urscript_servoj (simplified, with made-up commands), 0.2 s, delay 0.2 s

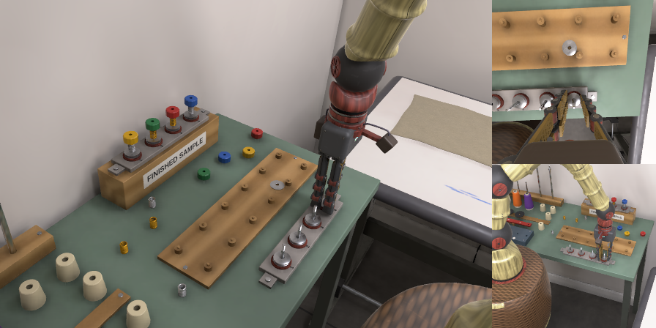R joints 44 13 41 101 0 25 -46, 368 -329 34, 0 0 -100, 3 -100 0, 28. Torso joints 253. Camera 147 349 623, 42 -68 -60, -82 -57 7
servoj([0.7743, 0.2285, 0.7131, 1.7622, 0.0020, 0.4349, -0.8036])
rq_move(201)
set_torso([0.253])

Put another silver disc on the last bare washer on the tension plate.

servoj([0.7748, 0.2305, 0.7131, 1.7607, 0.0023, 0.4349, -0.8044])
rq_move(178)
